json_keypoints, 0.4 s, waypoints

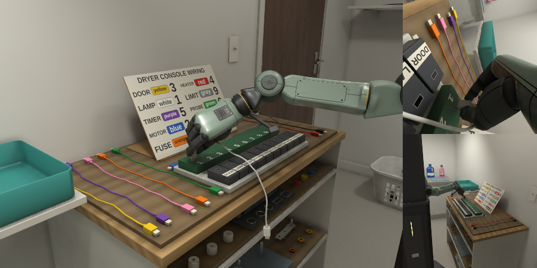R 396 -595 936, 2 -65 -76, 99 -10 11, 2, tips 19 41 148, 21 71 150, 8 54 76, -14 52 68. Base. Camera 1026 -36 1267, -72 -61 -32, -65 76 0
{"arm": {"points": [393.8, -517.0, 1027.7, 385.0, -593.4, 935.0, 406.8, -595.7, 937.4], "thumb": [19.3, 41.3, 147.9], "index": [21.2, 71.3, 150.0], "middle": [8.1, 53.6, 75.5], "ring": [-14.2, 51.7, 67.5]}, "base": [0.0, 0.0, 0.000]}

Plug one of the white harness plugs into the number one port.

{"arm": {"points": [392.3, -518.1, 1016.7, 385.5, -594.1, 923.6, 405.1, -596.6, 926.4], "thumb": [23.4, 72.6, 135.0], "index": [27.3, 39.6, 135.4], "middle": [8.1, 53.6, 75.4], "ring": [-14.2, 51.8, 67.6]}}
